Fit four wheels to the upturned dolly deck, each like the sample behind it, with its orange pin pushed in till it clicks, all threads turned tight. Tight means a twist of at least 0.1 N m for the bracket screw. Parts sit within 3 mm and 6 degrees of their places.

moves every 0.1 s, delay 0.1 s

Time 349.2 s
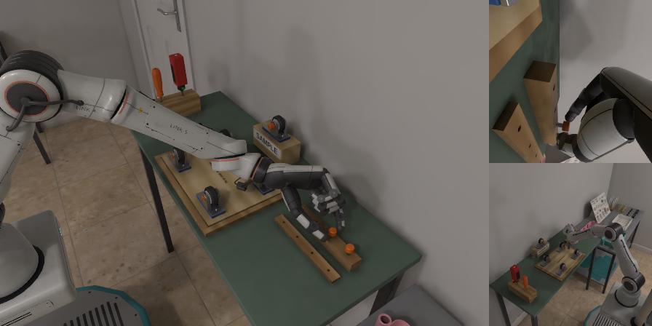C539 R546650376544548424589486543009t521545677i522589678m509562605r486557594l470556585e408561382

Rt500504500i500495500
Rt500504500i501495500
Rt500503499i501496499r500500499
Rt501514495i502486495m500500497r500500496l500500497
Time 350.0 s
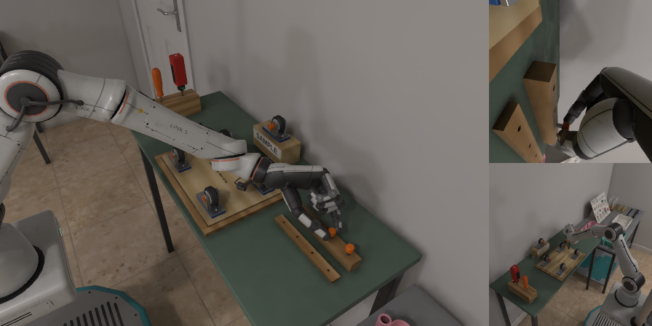C539 R546650376544548424589486543001t522550676i523582678m509561601r486557590l470556581e408561382

R499492500m500500496r500501496l501501497
R499488500i503472488m500500496r499501496l500501497
R499486500m500500496r499501496l500501497
R499485500m500500496r499501496l500501497
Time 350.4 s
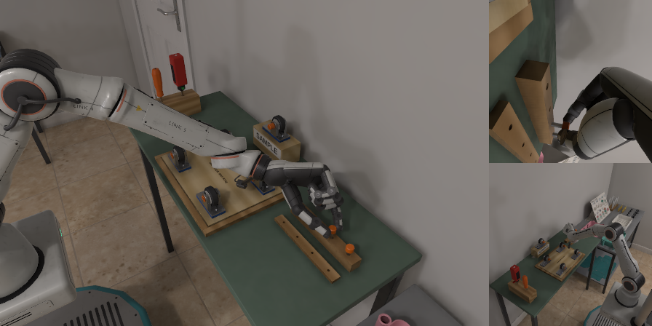C539 R546647376544548424589486543001t522550676i523582678m509562595r486558585l470558577e406560382

R500484500m500501496r500501497l500501497
R500486499500501500500
R499490499m500502498r500502498l500501498
R499495500
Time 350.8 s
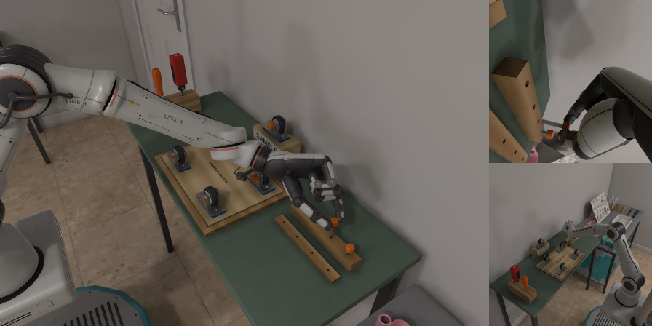C539 R547641376544548424589486543001t522550676i522582678m509563590r486559581l469559573e404558381

hold
hold
R499493499502500501500
R498487499505501502500
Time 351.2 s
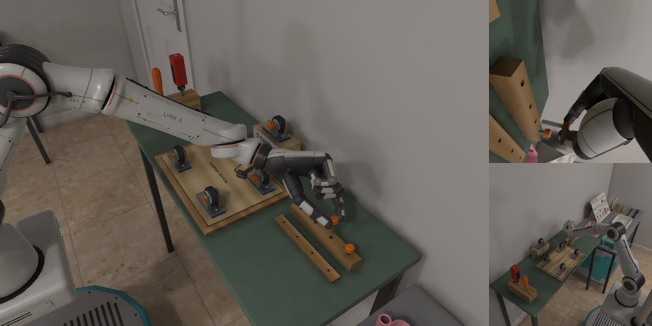C539 R546640376544548424589486543001t522550676i522582678m509564589r486560579l469560572e404558381

R497485498509502504500
R496489498512502506500
R494489497514502507500
R490489497516503507500
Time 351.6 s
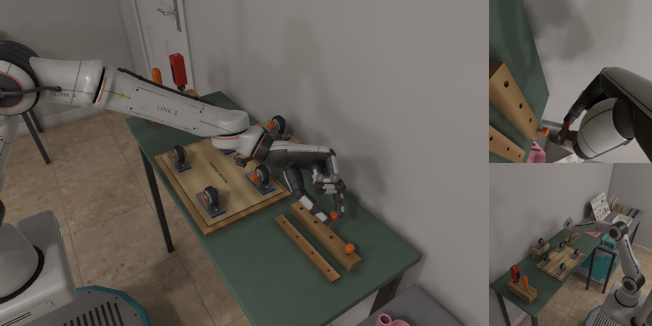C539 R545636376539559429591487539001t522550676i522582678m509564589r486560579l469560572e401555379

R486491497517505507500
R483493496518506507500
R479496496519507507500
R476499495521508507500
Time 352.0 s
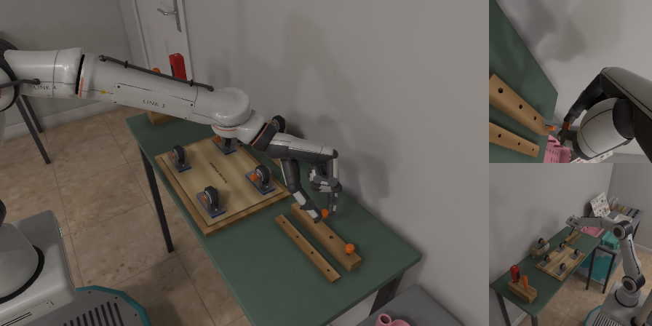C539 R540633375527578444595489530001t522550676i522582678m509564589r486560579l469560572e396551375

R473500495523510507500
R470502494524512507500
R466504495522514506500
R462507495521516506500
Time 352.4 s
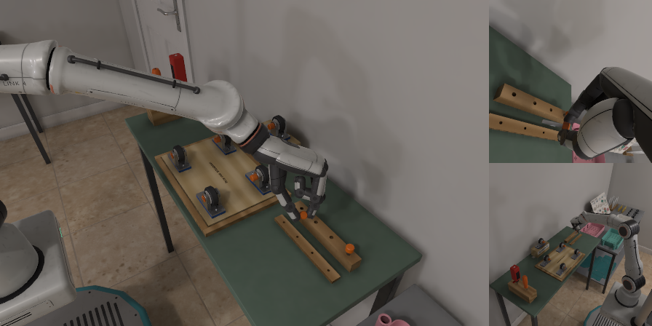C539 R528634374512595470599491514001t522550676i522582678m509564589r486560579l469560572e389547370

R459507497518518504500
R456508498514520503500
R455508499508521502500
R455509501504521502500
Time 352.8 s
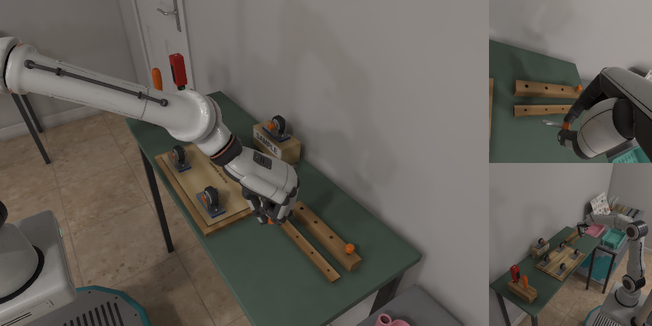C539 R510637374503600496599497486001t522550676i522582678m509564589r486560579l469560572e377543368

R455508503501521502500
R454507506499522501500
R453506508498522499500
R453506509498521498500
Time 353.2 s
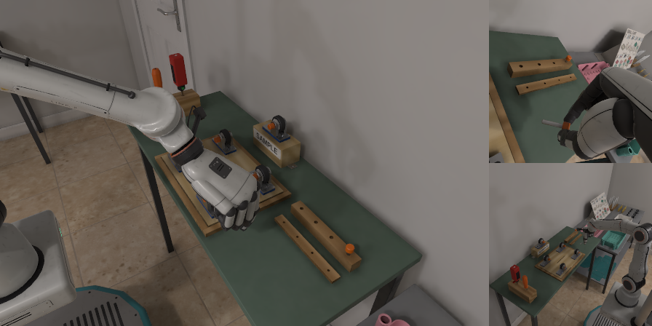C539 R490641375502600500589498455001t522550676i522582678m509564589r486560579l469560572e363540367

R452506511500521495500
R454505513501520491500
R455506514502518488500
R460506514503515487500
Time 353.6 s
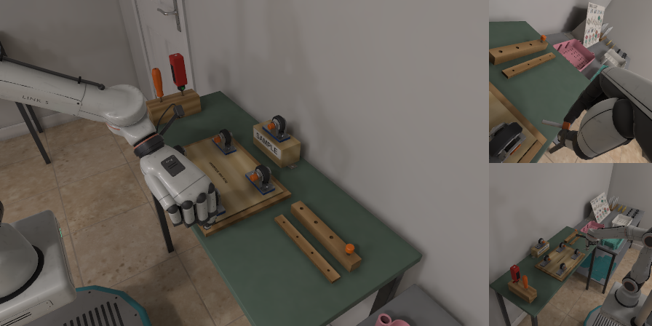C539 R470643379512599499570491429001t522550676i522582678m509564589r486560579l469560572e349539364

R465506515503512486500
R471505517503510484500
R482505518503508484500
R494504517503506485500
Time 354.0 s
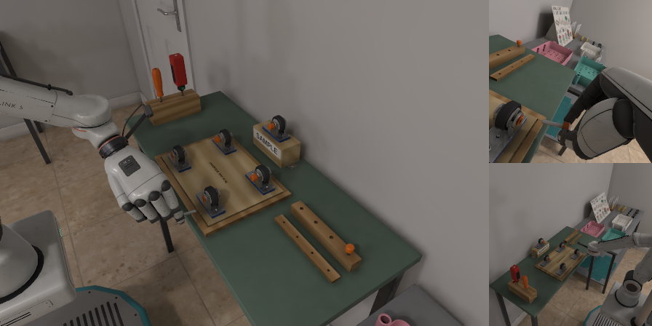C539 R456645386536593500551481416001t522550676i522582678m509564589r486560579l469560572e341540357

R504503514502504488500
R509502510501502492500
R507501505
R502500502500500499500
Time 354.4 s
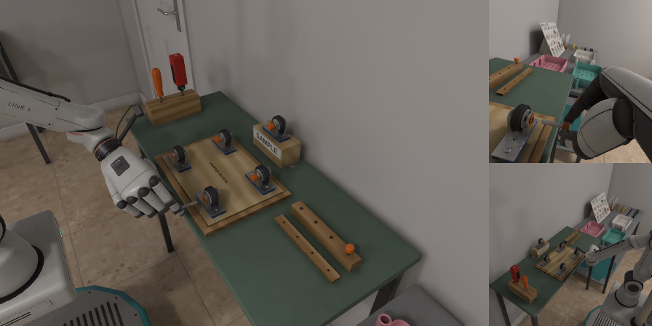C539 R456646392553585500541475412001t522550676i522582678m509564589r486560579l469560572e348540361

hold
hold
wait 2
R501500499
hold
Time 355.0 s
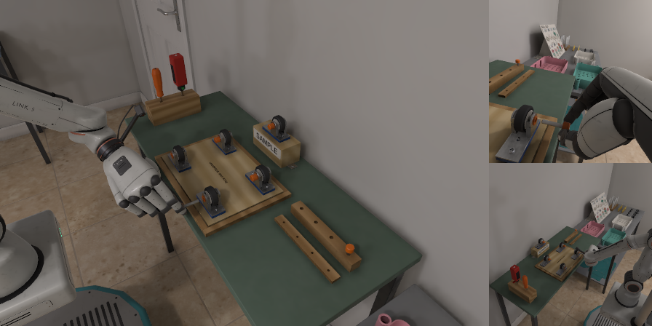C539 R457646393553585500541474412001t522550676i522582678m509564589r486560579l469560572e348540361

hold
hold
R502500501
R505501503
R506501503
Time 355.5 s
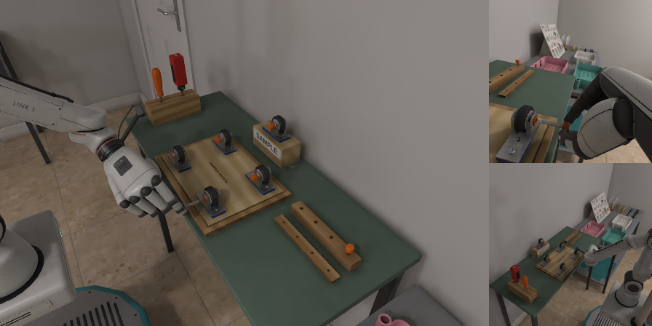C539 R458646393553585500541475412001t522550676i522582678m509564589r486560579l469560572e349540362

R505500503
R504500502
R504500502
R504499502
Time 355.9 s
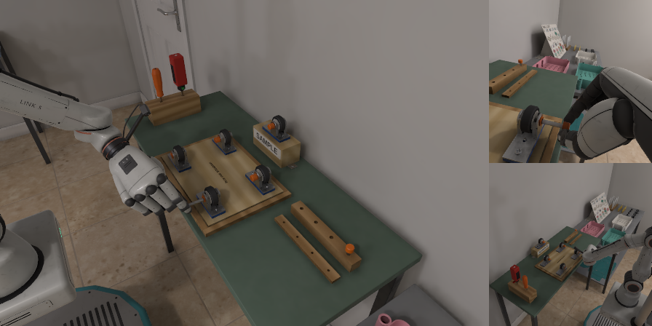C539 R460647395553585500541474412001t522550676i522582678m509564589r486560579l469560572e351539364

R504499502
hold
hold
hold
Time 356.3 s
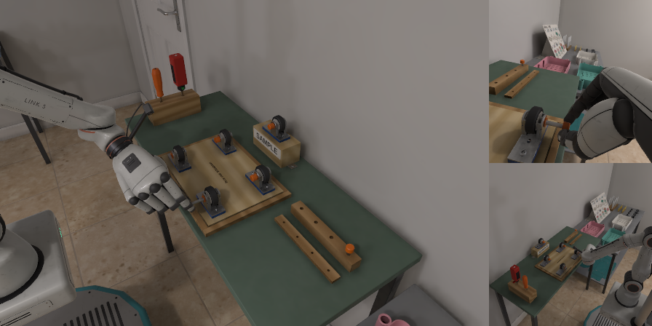C539 R461647396553585500541474412001t522550676i522582678m509564589r486560579l469560572e352539365

R504500501
R508500504
R510500506
R511499506
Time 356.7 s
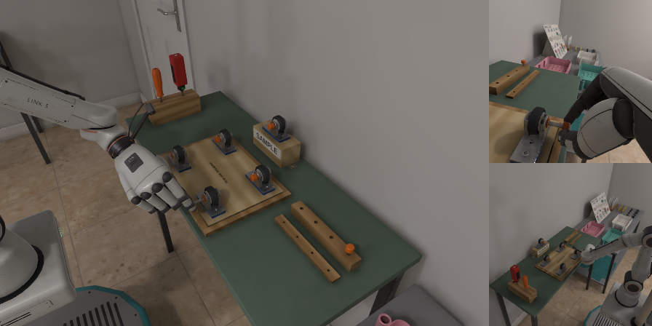C539 R463647397553585500541474413001t521550676i522582678m509564589r486560579l469560572e354539367

R512499506
R513499507
R512499507
R511499507
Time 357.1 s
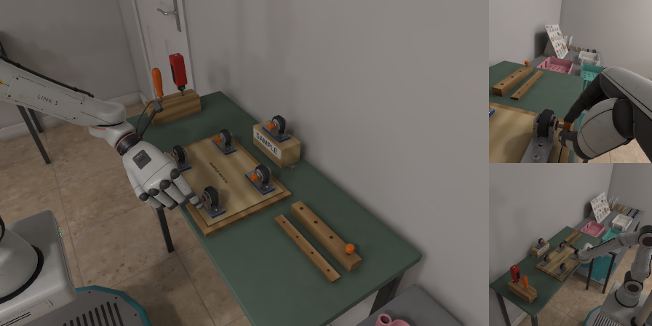C539 R467647399553585500541475412001t520550676i522583678m509564589r486560579l469560572e357540370

R510500506
R509500505
R508500504t508527490r499501500
Rt507527490
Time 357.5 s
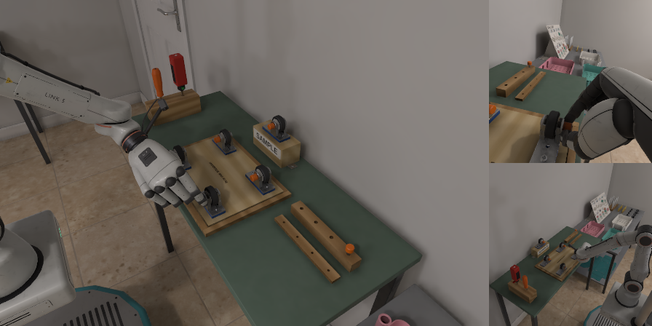C539 R469647400553585500540474412001t517551675i522583678m509564589r486560579l469560572e359540372

hold
hold
R508500504
R509500504
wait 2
R505500502t504514496i503485495
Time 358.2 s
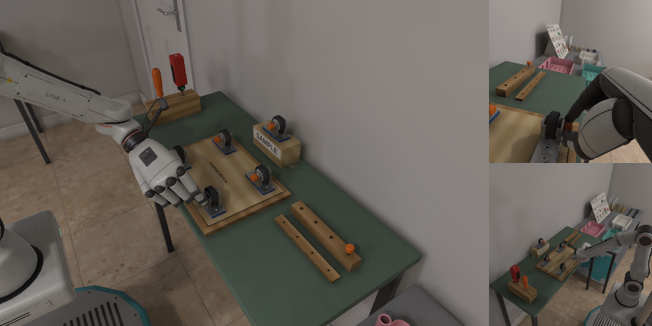C539 R469647400553585499540475412001t517551675i522583678m509564589r485561580l469560572e359540372

R501499500t501500500i500499500
R501499500t500499500i500501500
R501499500t500499500i500501500
R501498500500500500500t500499500i500501500
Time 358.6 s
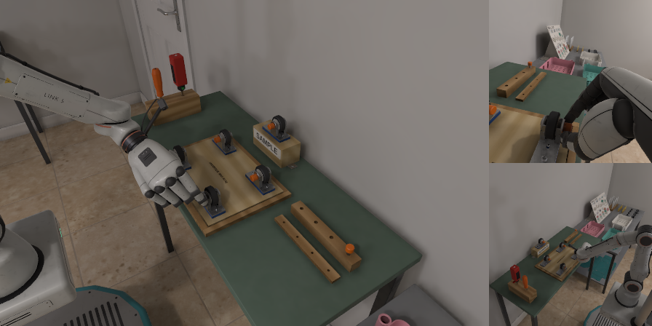C539 R469646400553585500541475412004t516549676i522585678m509564589r485561580l469560572e359540371

R500497500t501498500i500502500
R497494498t503491500i499509499m500498504r500499502l501498504
R494488496t505488500i499512499m500499505r500497509l500498504
R492481494498499501500t503491501i499508500m500498510r500499507l501497508
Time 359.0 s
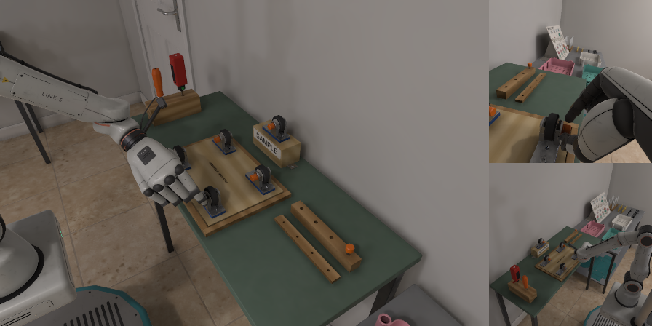C539 R469644400553585500541475412013t518543676i522591678m509563592r485560581l469558574e358540370

R493476492496497502500t502497501m499500507r500499504l500499505
R501475489493495504500i500499500r500500503l500501504
R513476487490494505500m500500503r500500503l501500502
R528482486486492506500m500500503r500500503l501500502
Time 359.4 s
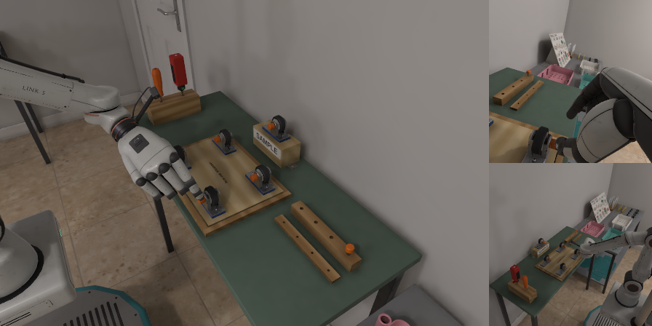C539 R468634396550587496547469417021t521537677i521597678m509562599r486558589l468557581e350539364

R538489486483490507500i500499500m500500503r500500503l501500502
R543495487482488508500m500500503l500499502
R543497488481488508500m500500503r500499502
R543499488481487508500m500500503r500499502l501499501
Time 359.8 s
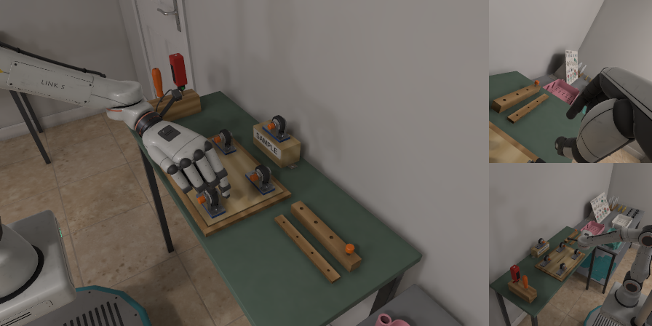C539 R484630390541589481563457436020t521537677i522597678m509561603r486558592l469556583e356539368

R542501489480487508500l501499501
R539502489480487507500
R539502489480486507500
R538503488481487508500
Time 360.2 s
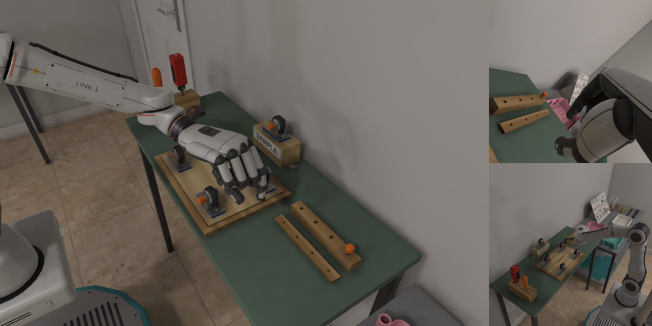C539 R502630384535585461580451465020t521537677i522596678m509561605r486557594l470555585e369541374

R537504487481487508500
R538505487480486507500
R538507487480486507500
R538509486481486508500
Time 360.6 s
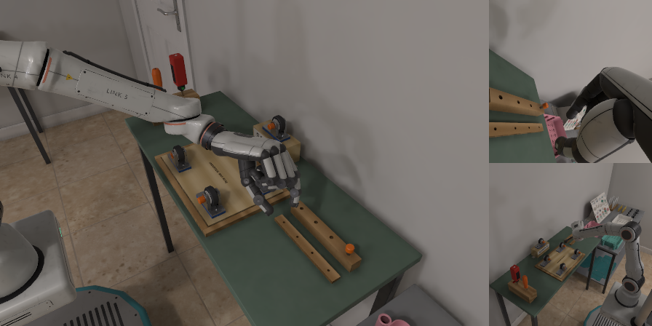C539 R519631378534574443590456496020t521537677i522596678m509561605r486557594l470555585e381545377

R538510486482487508500
R539512485482487507500
R539515484482487507500
R538516483484488507500
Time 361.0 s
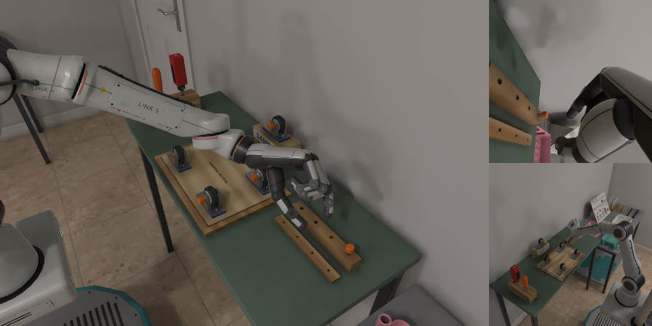C539 R537635371537560430593471524020t521537677i522596678m509561605r486557594l470555585e394551378

R536516485486489506500
R528513488490491503500
R520510492493494502500
R510505496
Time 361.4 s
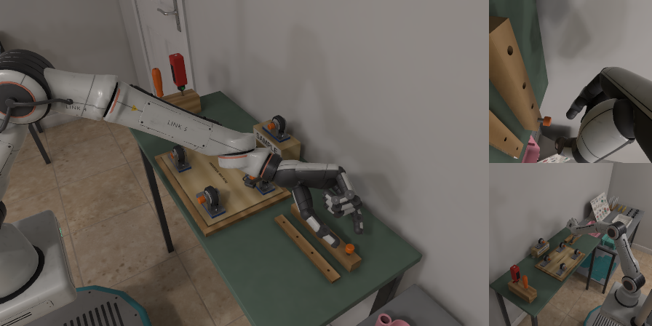C539 R552641365542549424590485540020t521537677i522596678m509561605r486557594l470555585e406559378

hold
hold
hold
hold
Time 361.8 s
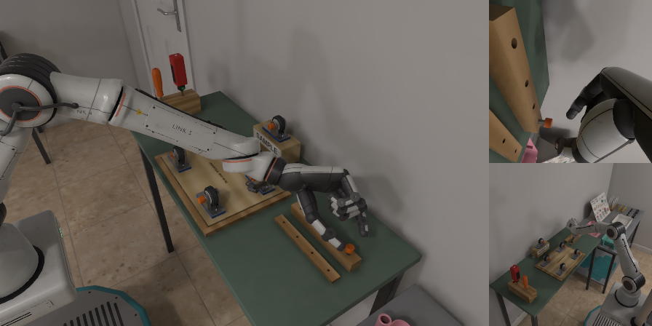C539 R553641364543548424590486542020t521537677i522596678m509561605r486557594l470555585e408560377

hold
R499499501
hold
hold
R499498500
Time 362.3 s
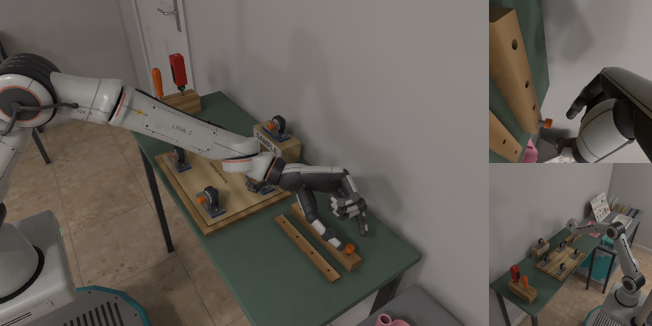C539 R553641365543548424590486542020t521537677i522596678m509561605r486557594l470555585e408560377

hold
hold
R499506499500499500500
R499512499
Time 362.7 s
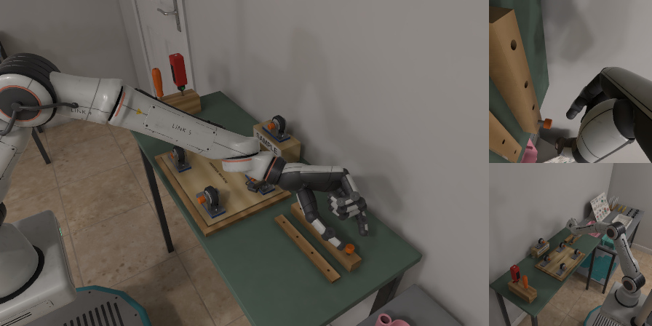C539 R554641365544548424589486542020t521537677i522596678m509561605r486557594l470555585e408560377

R499516499
R499514500
R499511500
R499507500
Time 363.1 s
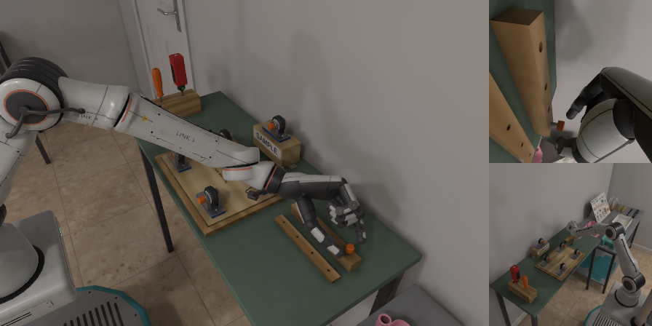C539 R554648364544548424589486543020t521537677i522596678m509561605r486557594l470555585e410562378

R499503500
hold
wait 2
Rt500506500i500496500
hold
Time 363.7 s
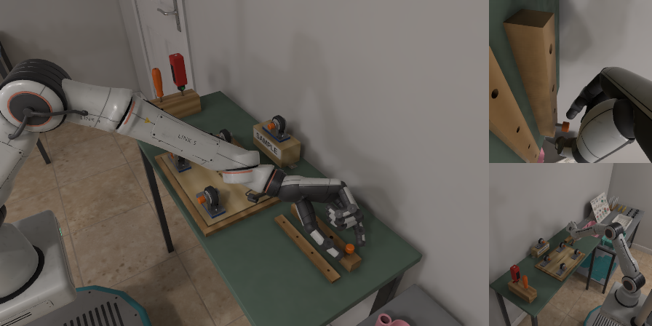C539 R554650365544548424589486543020t521537677i522596678m509561605r486557594l470555585e411563378

Rt500506500i500496500
Rt500505500i500495500
Rt500505500
Rt500505500i500495500
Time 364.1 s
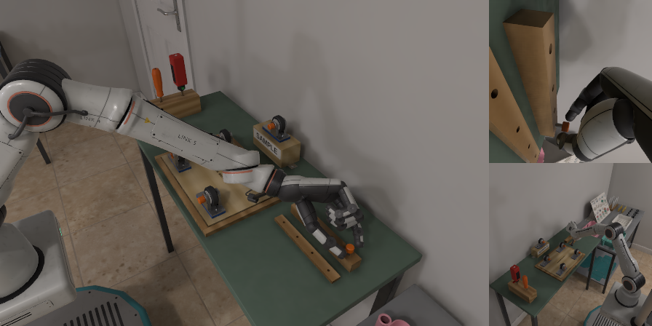C539 R554650365544548424589486543009t521545677i522591678m509561605r486557594l470555585e411563378

Rt500505500i500495500
Rt500505500i500495500
Rt500502500i500498500
Rt501511496i502490496m500500498r500500498l501501498
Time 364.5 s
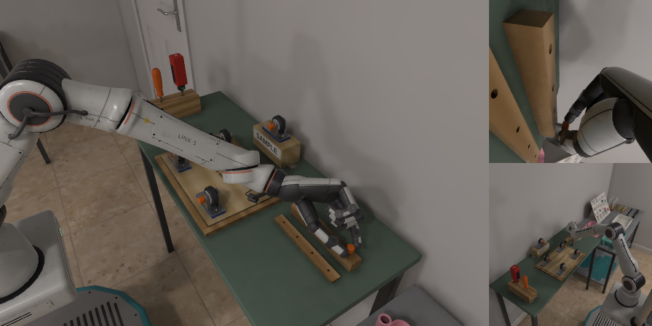C539 R554650365544548424589486543002t521550677i522587679m509561605r486557594l470555585e411563378

Rt502521492i504479492m500500495r500500496l501501496
Rt503529488i505471488r500500496
R499498499m500500495r500500496l501501496
R499495500i505473489m500500495r500500496l501501496
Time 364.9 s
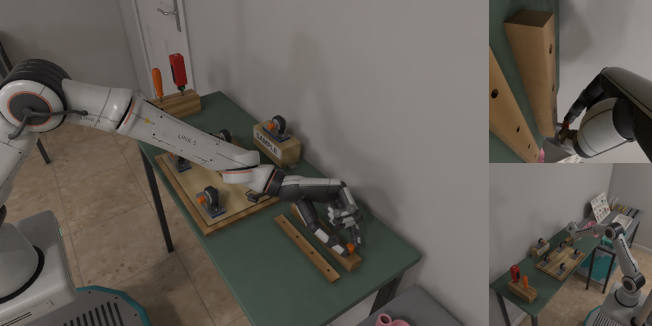C539 R554650364544548424589486543000t522552676i522585677m509562601r486557590l470556581e411563378

R499491500r500501496
R499488500m500500496r500501496l500501497
R499485500i503472489m500500496r500501496l500501497
R499484500
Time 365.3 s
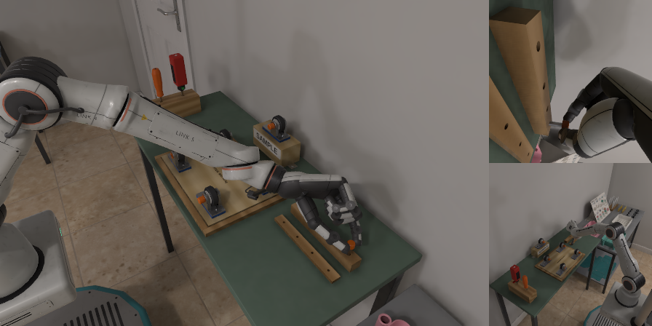C539 R554646364544548424589486543000t522553676i525585678m509562595r486558585l470558576e410562378

R499485500m500500496r500501496l500501497
R499487500
R499490500t503526490m500501497r499502498l500501498
hold
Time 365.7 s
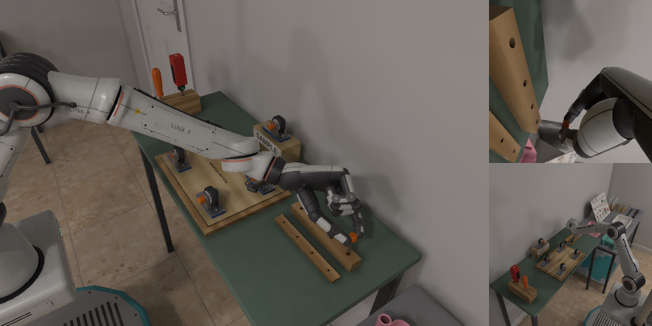C539 R553640365544548424589486543000t522553676i523585678m509562591r486559580l469559573e408560377

hold
Rm500501499r500502499
hold
R499493500
R498484500501501499500
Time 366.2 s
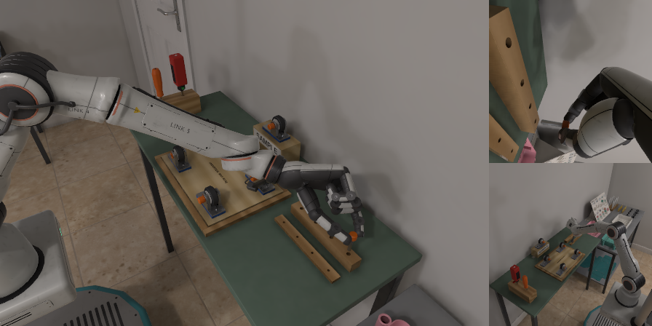C539 R553640365544548424589486543000t522553676i523585678m509564589r486561580l469559572e407559377

R494474503504502498500
R487468508506504497500
R477469514508506496500
R467477520509507495500
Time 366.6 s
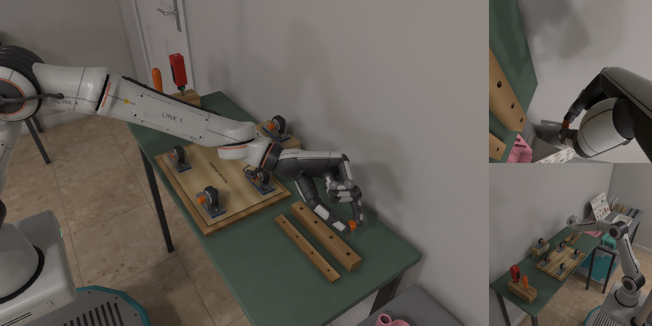C539 R551630366543551426590481539000t522553676i523585678m509564589r486561579l469559572e402556377

R459485525510508495500
R456493527511508495500
R456498526512509494500
R456501526513510494500
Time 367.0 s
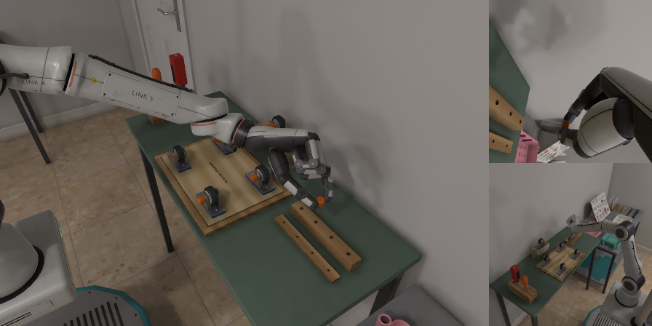C539 R534624376540559430591469526000t522553676i523585678m509564589r486561579l469559572e389548378

R456502526514511494500
R456502526514511494500
R457502525514511494500
R456502525515511494500
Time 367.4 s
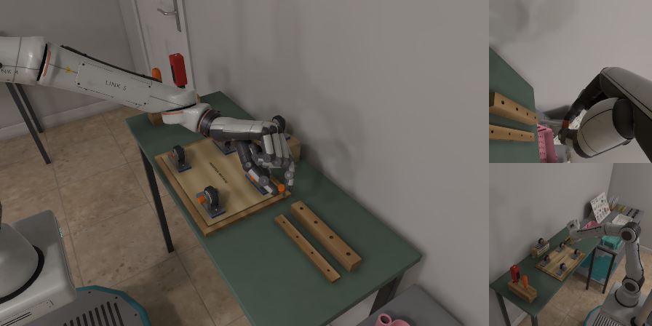C539 R515625388538569439590456505000t522553676i523585678m509564589r486561579l469559572e378544379

R456502524515511494500
R456502523515511494500
R456503523515511494500
R456503522515511494500
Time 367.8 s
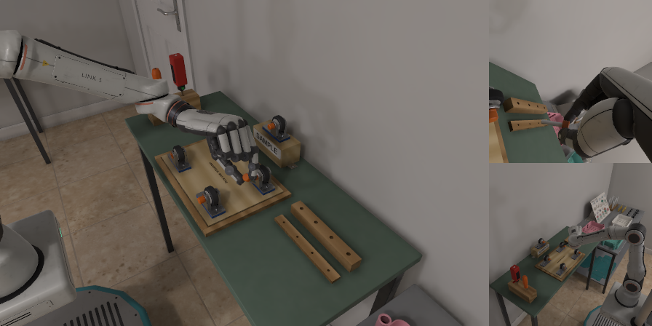C539 R495626398537579451584448481000t522553676i523585678m509564589r486561579l469559572e369542378

R456504521515511494500
R455505521515512494500
R454507520515512494500
R455508519514511494500t504526490
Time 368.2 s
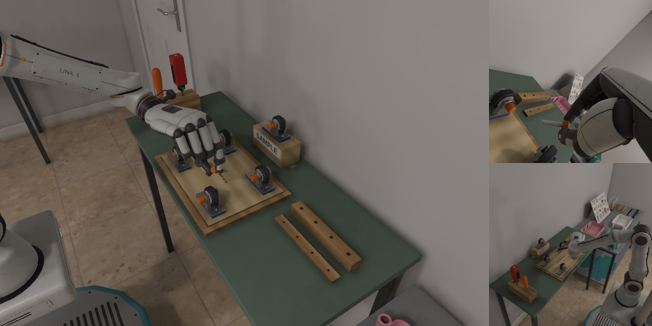C539 R475628408539585464573447456000t522553676i523585678m509564589r486561579l469559572e362540376

R454510517514510494500
R454511516514510495500
R453512516514510495500
R453513516514509495500
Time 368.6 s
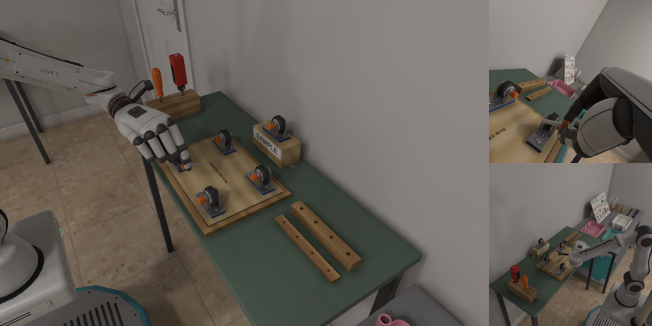C539 R455632416544587477559453435000t523553676i523585678m509564589r486561579l469559572e358540374

R454515517513509495500
R453517518513509495500
R457517520512508496500
R462517521510507497500
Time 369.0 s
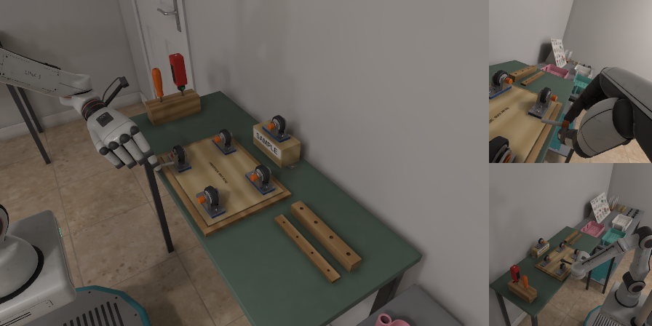C539 R435639424550586488545463419000t523553676i523585678m509564589r486561579l469559572e356540375

R476516523508506498500
R493513524507504499500
R507508521506503500500
R514503515504502500500
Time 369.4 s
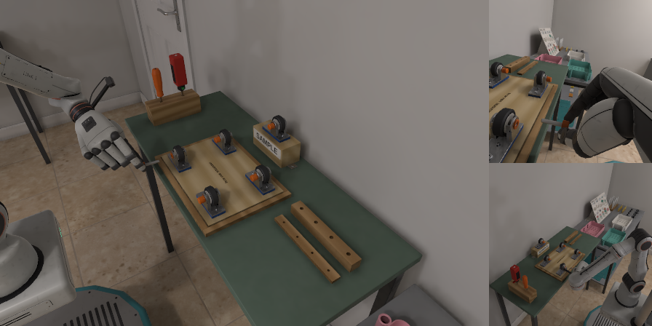C539 R424645434554584495536471411000t523553676i523585678m509564589r486561579l469559572e356541384

R513501509503501500500
hold
hold
R500499499
